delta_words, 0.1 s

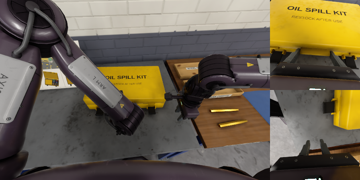R 212 469 219, 0 100 0, -1 0 100, 34. L -54 505 292, -2 70 71, 100 0 3, 100. Base. Head 0 52. Camera 581, 0 78 62, 100 0 0

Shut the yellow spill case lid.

R right 0 tipaway 0 L down 4 tipaway 0 close 2 B500500500
